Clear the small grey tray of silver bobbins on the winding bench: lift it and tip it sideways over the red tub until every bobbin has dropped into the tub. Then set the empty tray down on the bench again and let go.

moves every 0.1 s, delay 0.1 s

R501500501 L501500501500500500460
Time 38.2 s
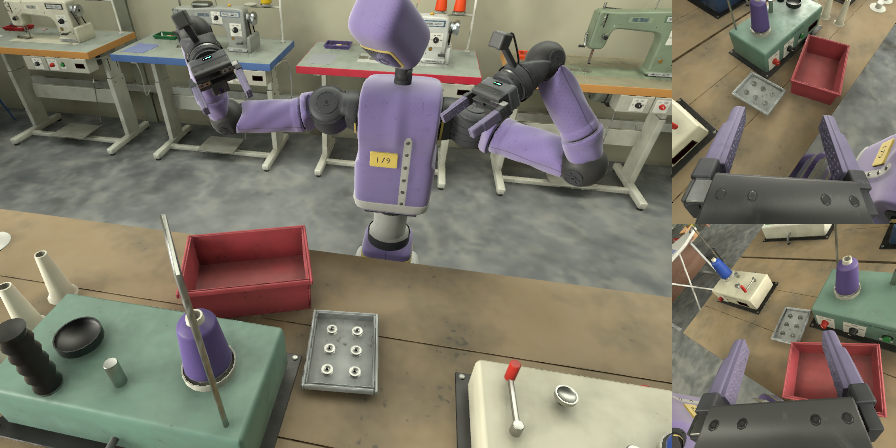C537 R454570424544539419410525464068e437603486 L551578417419545462461507592068e619602428

L500501499500499500460
L497504497500496500460
L493508493501492500461
L489512487502489500500
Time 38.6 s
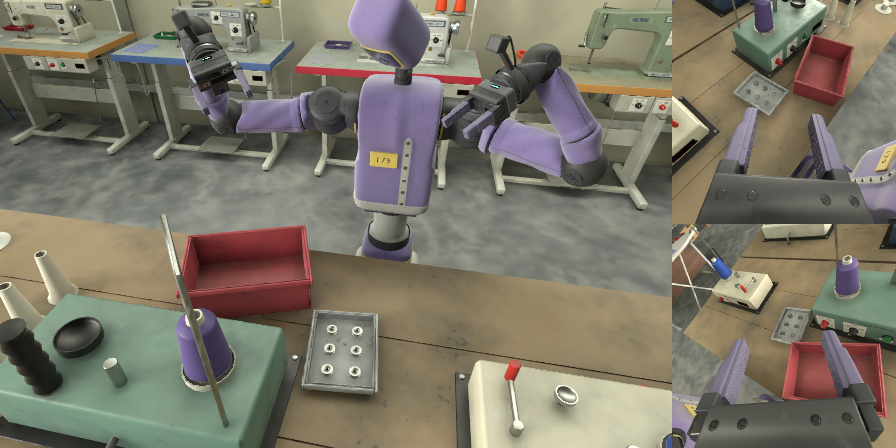C537 R454570424544539419410525464068e437603485 L550579416421546459456507590039e619602428

L484517482503484500500
L480523477503480499500
R501499502 L477527473504476499500
L475529471504473499500
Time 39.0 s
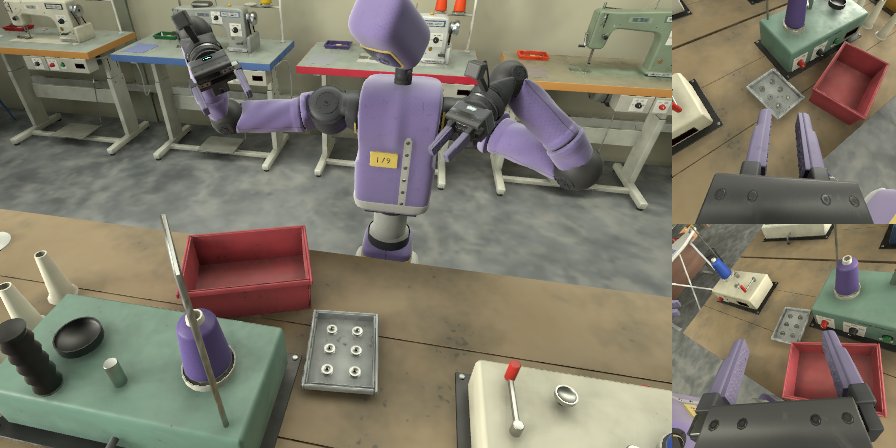C537 R454570424543539419410525464068e437603486 L541588406435549442435503576022e614601424

L473530471504472499500
L473531471504472499500e455496480
L475529473503473499500e460488486
L478527475503475499500e464485490
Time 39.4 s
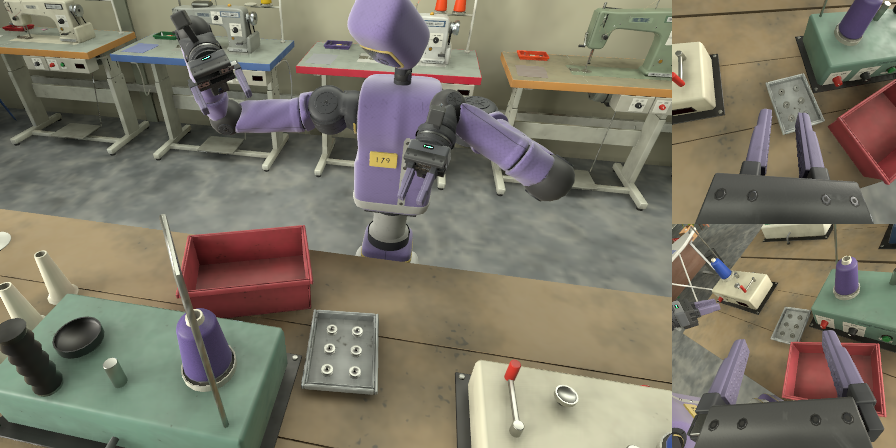C537 R453570424543539419410525464068e437603486 L529602392464555425410500543022e596600413

L482523479503479499500e466486494
L486518483502483500500e469489497
L490513488501487500500e478494498
L494509493501491500500e482494500
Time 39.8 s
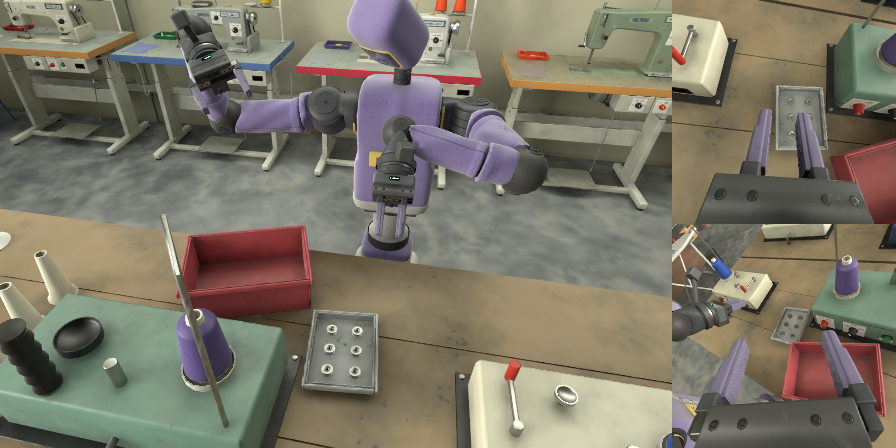C537 R453570424543539419410525464068e437603486 L521612383488558420401500515022e582595410

L497504497
L500501500500499500500
hold
hold
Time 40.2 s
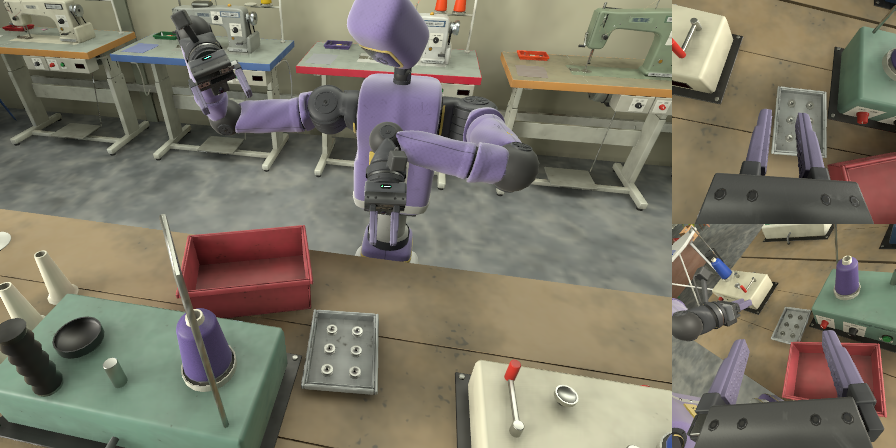C537 R454570425544539419410525464068e437603485 L519614382493559419400500509022e577593410

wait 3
L502499501
hold
L502499502
hold
L502499501
R502500501
R502504501e500504502 L501503501e498507499
